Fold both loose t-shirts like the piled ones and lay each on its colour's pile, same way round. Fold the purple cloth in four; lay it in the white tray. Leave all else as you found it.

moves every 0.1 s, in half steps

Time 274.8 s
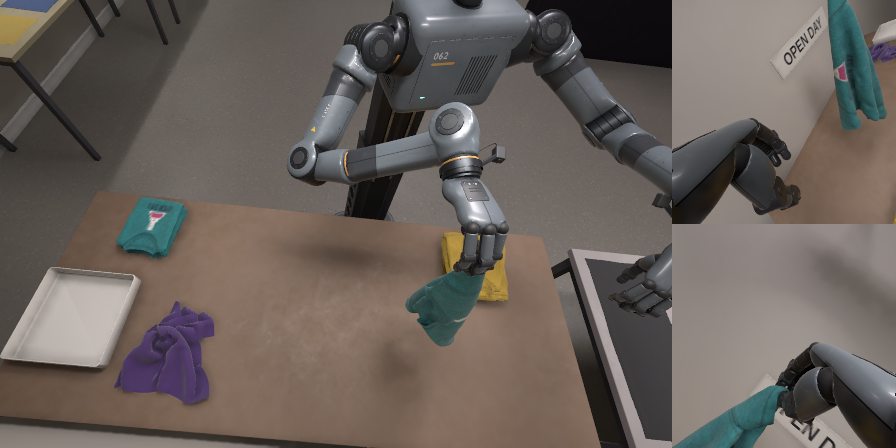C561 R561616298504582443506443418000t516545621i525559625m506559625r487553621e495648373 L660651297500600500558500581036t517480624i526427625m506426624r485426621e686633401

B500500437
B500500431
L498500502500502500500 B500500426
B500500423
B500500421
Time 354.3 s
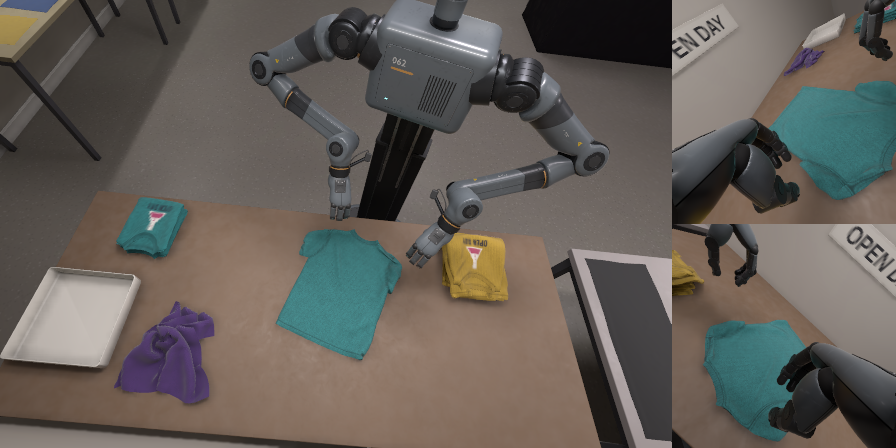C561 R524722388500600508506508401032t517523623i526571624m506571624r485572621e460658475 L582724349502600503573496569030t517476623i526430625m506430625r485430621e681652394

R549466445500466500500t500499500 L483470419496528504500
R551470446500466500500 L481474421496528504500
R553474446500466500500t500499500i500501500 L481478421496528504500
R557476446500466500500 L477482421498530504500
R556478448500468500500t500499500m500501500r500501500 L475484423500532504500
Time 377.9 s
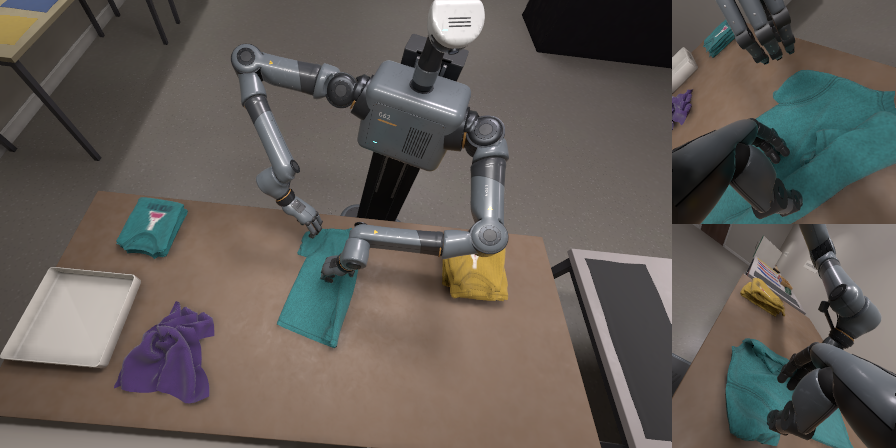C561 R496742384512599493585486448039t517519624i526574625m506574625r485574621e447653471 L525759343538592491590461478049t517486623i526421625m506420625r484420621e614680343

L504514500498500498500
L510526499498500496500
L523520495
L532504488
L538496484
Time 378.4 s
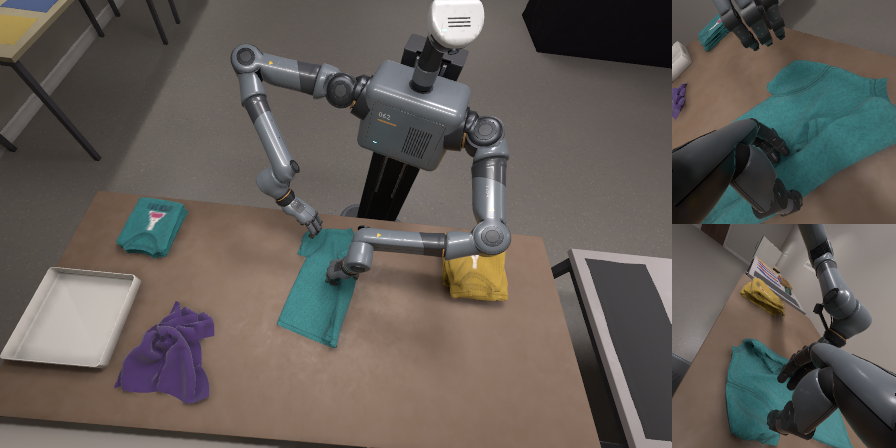C561 R496742384512599493585486448039t517519624i526574625m506574625r485574621e447653471 L531762342539591491589460478049t517486623i527421625m506420625r484420621e617681343

L538492484500500502500
L538490484502500504500
L536486484502500504500
L536488484502500504500e540482499
L536490484502500504500e540482501
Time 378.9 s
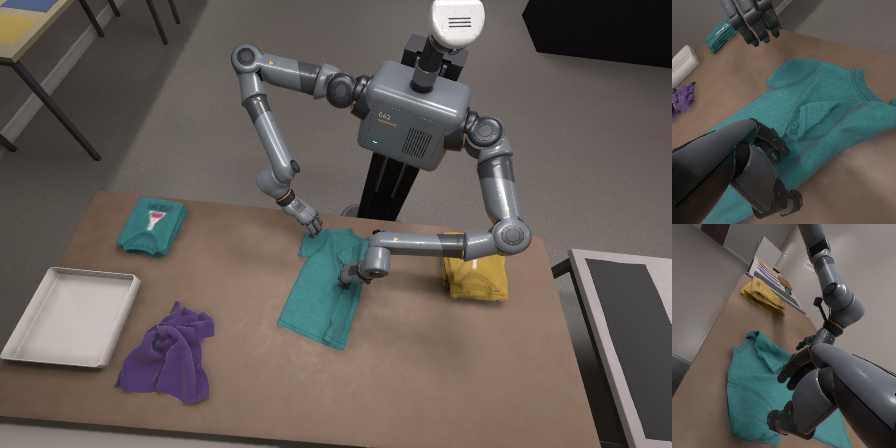C561 R496742384512599493585486448039t517519624i526574625m506574625r485574621e447653471 L541760337536593492590463478049t517486623i527421625m506420625r484420621e628678342

L536494484501500506500e538484502
L538496482501500506500e541492507
L538502484502500504500e539496509
L538506484502500504500e537492508
L538504484501500508500
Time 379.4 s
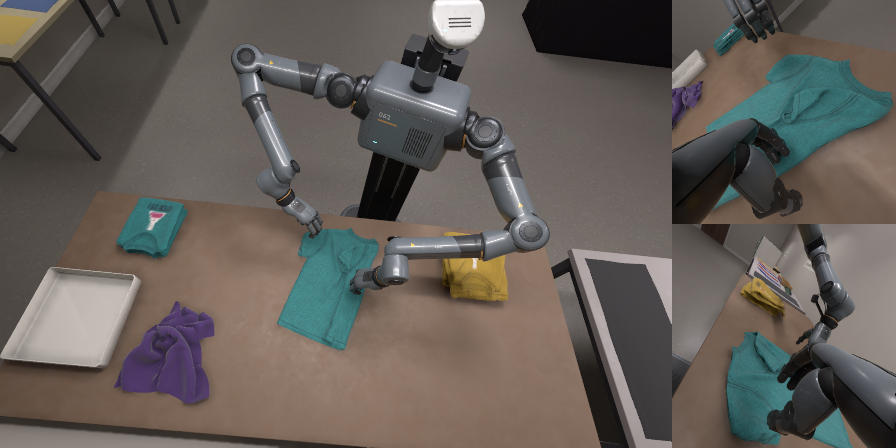C561 R496742384512599493585486448039t517519624i526574625m506574625r485574621e447653471 L551760333530595493592469477049t517486623i527421625m506420625r484420621e638675344

L538498484503498510500
L536490484503496512500
L530484483503494512500t500499500i500501500m500501500r500501500
L526482483503492510500
L522476484503490510500
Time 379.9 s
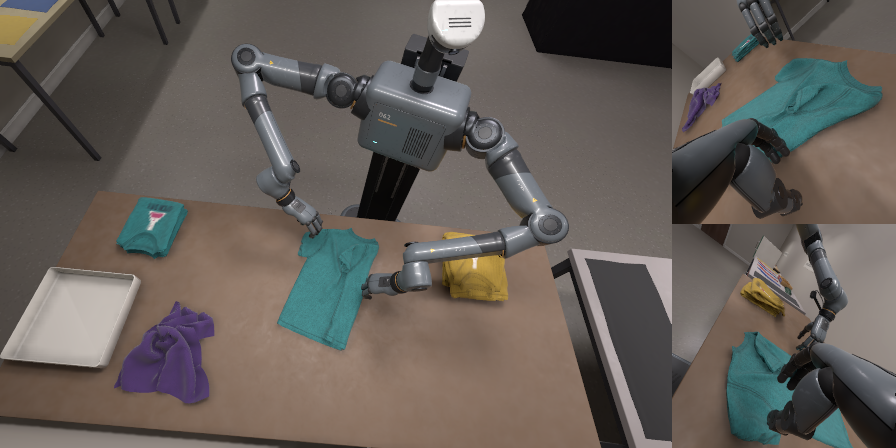C561 R496742384512599493585486448039t517519624i526574625m506574625r485574621e447653471 L559756329520598496596480482048t517485623i526421625m506421625r485421621e650672348

L520472484501490508500t500499500i500501500m500501500r500501500
L520466484501488508500r500501500
L516462484503488508500t500496500i500503500m500502500r500501500
L512460483501490508500t500499500i500501500r500501500
L506464487501492506500t500496500i500502500r500501500
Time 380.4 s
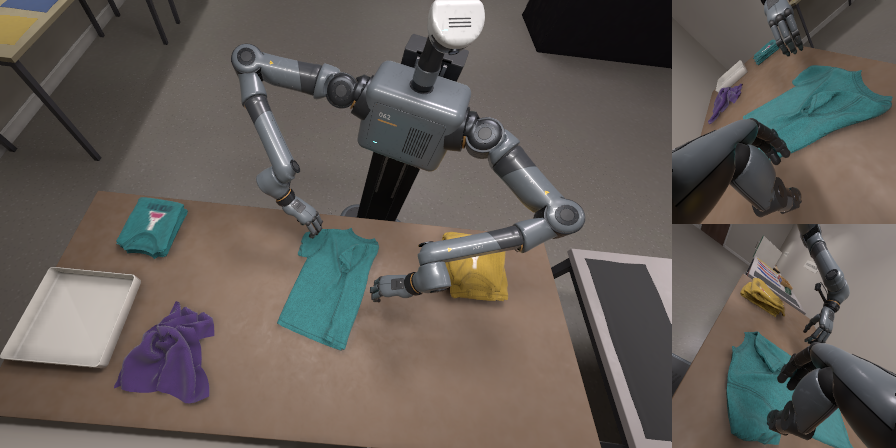C561 R496742384512599493585486448039t517519624i526574625m506574625r485574621e447653471 L563747324512599499599488491043t517483623i526423625m506423625r485422621e658666351

L503472490502494504500t500501500i500499500
L501484494500496502500t500501500i500499500
Li500499500
hold
hold
L482496500i500501500
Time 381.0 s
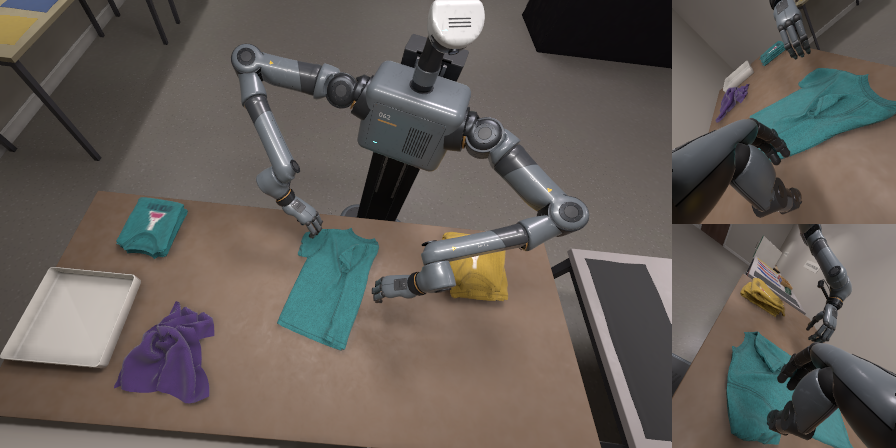C561 R496742384512599493585486448039t517519624i526574625m506574625r485574621e447653471 L563744323511599499599489494044t517484623i526423625m506423625r485423621e659664352

R498500502 L462492498502502502500t500499500m500501500r500501500
R496500502 L440488495
R496500502 L424486495r500502500e443510469
R496500502 L416486494500502502500t500496500i500503500m500501500r500501500
R496500502502500502500 L416488494t500498500i500502500r500501500
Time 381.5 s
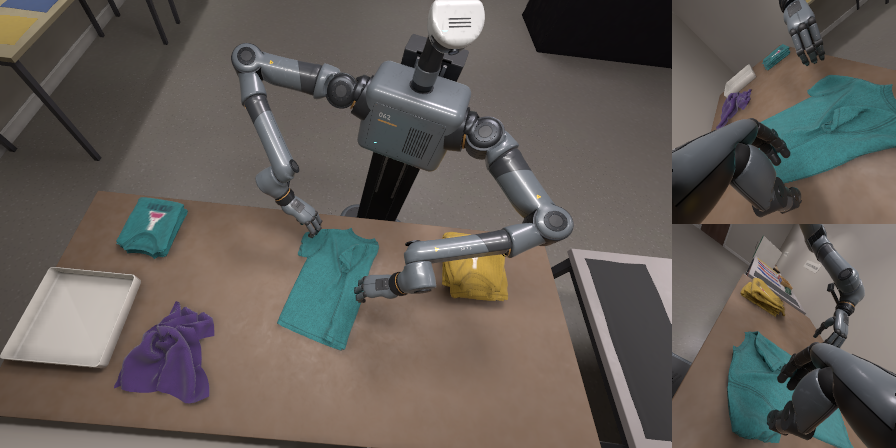C561 R495742384512599493585486448039t517519624i526574625m506574625r485574621e447652471 L546741322510600500599490492042t517482624i526424625m506424625r485424621e647668345

R496500502 L416492496500502502500t500497500i500502500m500502500r500501500
L418494496t501500500m500501500
R498500502 L416496496500502504500t500500501r500501500
R496500502 L416498496t499500500i500501500m500501500r500501500
R496500502 L416498496t500499500r500501500
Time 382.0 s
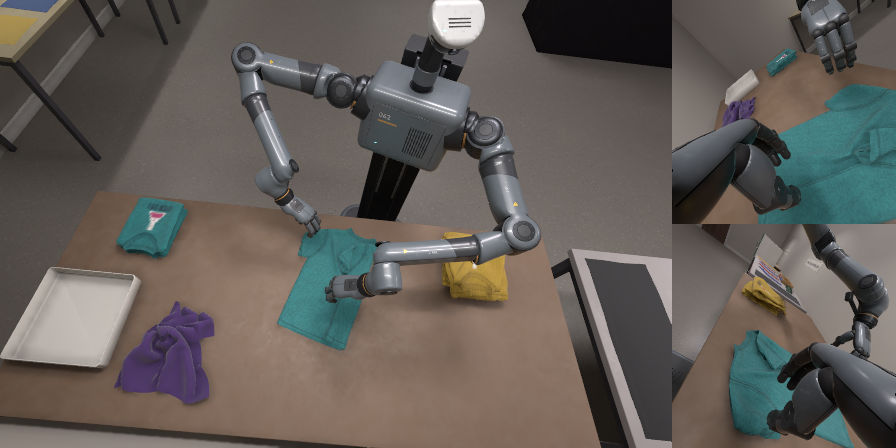C561 R494742384511599494585487448039t517519624i526574625m506574625r485574621e447652471 L526740321508600500599492490038t517481624i526426625m506426625r485425621e627673341

R498500502500500502500 L418500496r500501500
R498500502 L418504496500502502500e417504500
R498500502 L416508498t500499500m500501500r500501500
R498502500502500500500 L416512498498502500500
R498504500 L416516498i500501500r500501500
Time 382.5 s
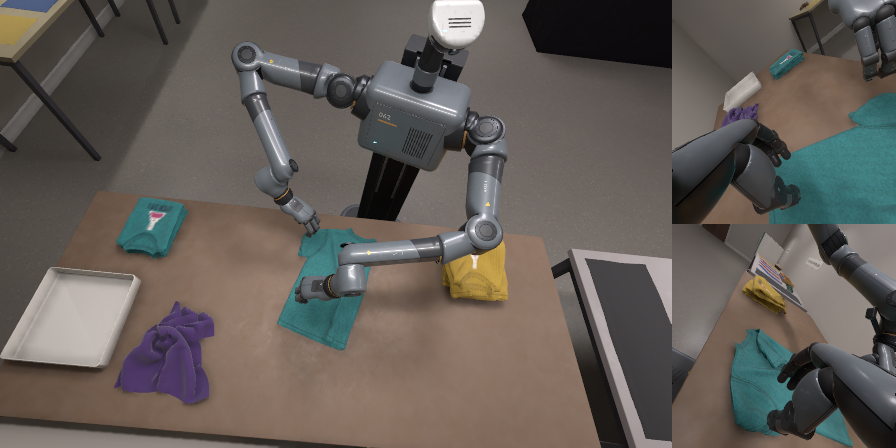C561 R493742385510599494585489448039t517519624i526574625m506574625r485574621e447652471 L501741320508600500599492489036t517479624i526427625m506427625r485427621e603675342

R498504502 L416518496500500500500
R498504502500500502500 L420520497500500500500t500499500r500501500
R498502502 L434518498
L454514501498500500500
L476508499
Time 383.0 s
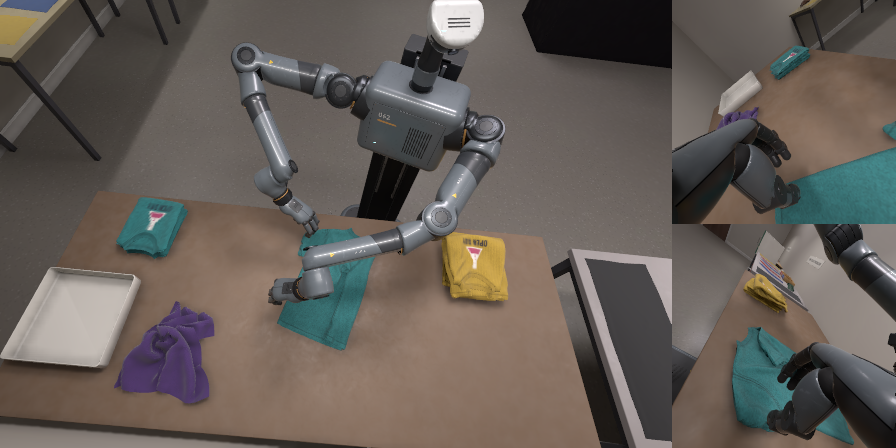C561 R492743385509599494585489448039t517519624i526574625m506574625r485574621e447652471 L482745320509600500599491488035t517479624i526428625m506427625r485428621e579677353

R502500500
hold
hold
hold
hold
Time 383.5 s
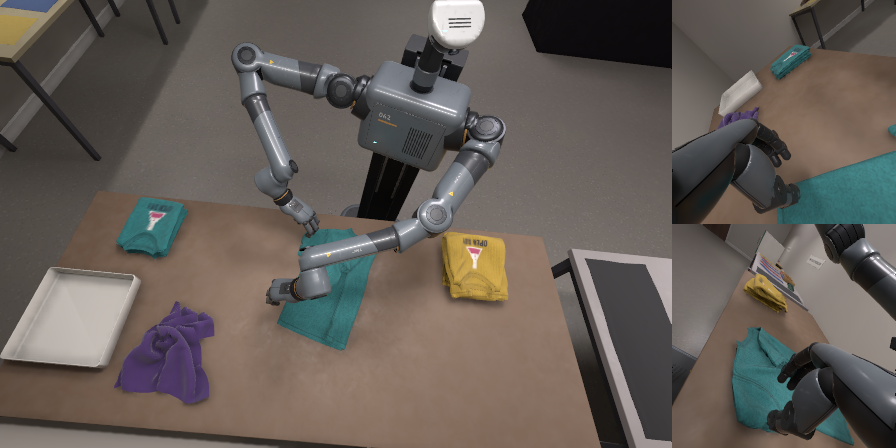C561 R493743385509599494585489448039t517519624i526574625m506574625r485574621e447652471 L481746320509600499599491489034t517479624i526428625m506427625r485428621e577677355

R500504500 L500504500
R500518500e500516496 L500518500e500514500
R500534500e500532498 L500534500e500532498
R500542500e500544500 L500544500e502544498
R500540500e500540500 L500538500e502540498
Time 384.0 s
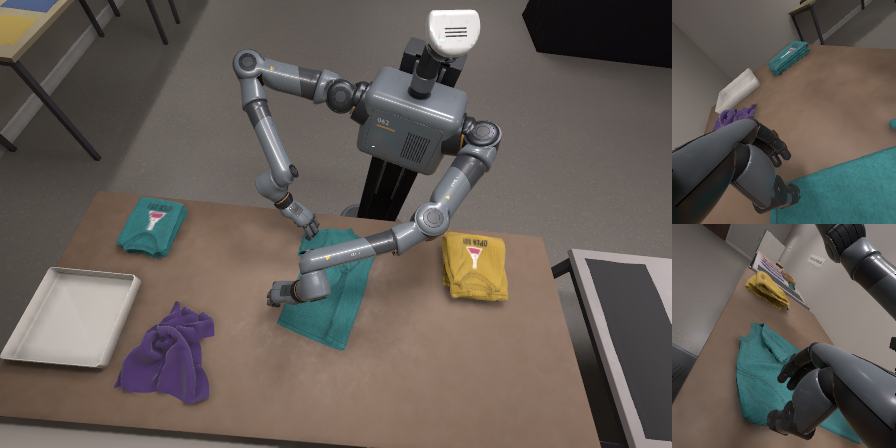C561 R493750385509599495585489448039t517519624i526574625m506574625r485574621e447658471 L481752320509600499599491489034t517479624i526428625m506427625r485428621e577683355

R500528500e500530500 L500526500e500528500
L502510500
hold
hold
hold
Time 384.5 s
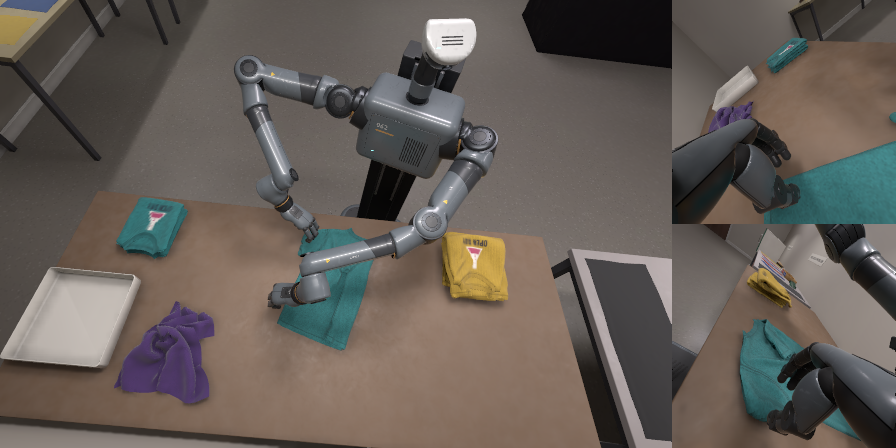C561 R493753385509599494585489448039t517519624i526574625m506574625r485574621e447662471 L481755320509600499599491489034t517479624i526428625m506427625r485428621e578686354

hold
R500504500 L498504500
R502514500e500514498 L500514500e498514502
R502528500e500530500 L500528500e502530498
R500538500e500540500 L500538500e502540496
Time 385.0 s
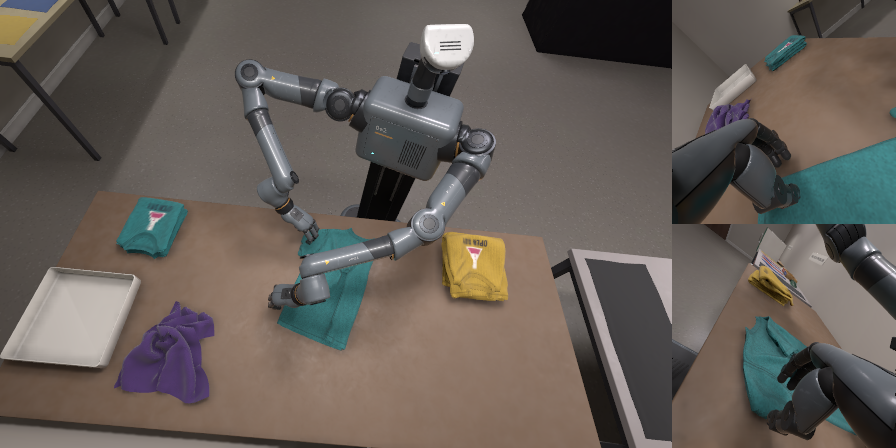C561 R493758385509599494585489448039t517519624i526574625m506574625r485574621e447665471 L481760320509600499599491489034t517479624i526428625m506427625r485428621e577690355

R498536500e500536500 L500536500e502538498
R500526500e500526500 L500526500e500526500
hold
R502500500
hold
